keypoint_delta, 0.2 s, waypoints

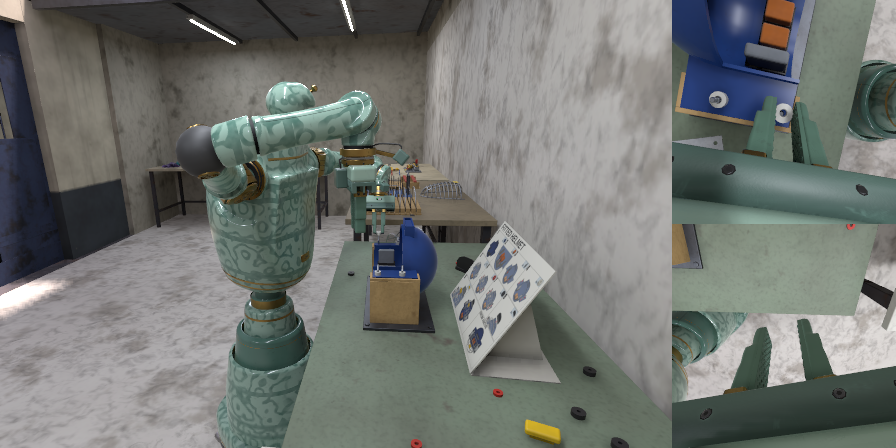R 41 197 737, 0 100 0, 15 0 -99, 27. L 143 365 1283, -5 89 -45, -99 0 11, 16. Base. Camera 1327, 0 26 97, 100 2 0

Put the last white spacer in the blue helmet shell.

R500500500500500501500500501 L502504504514499494483499498 B500500500
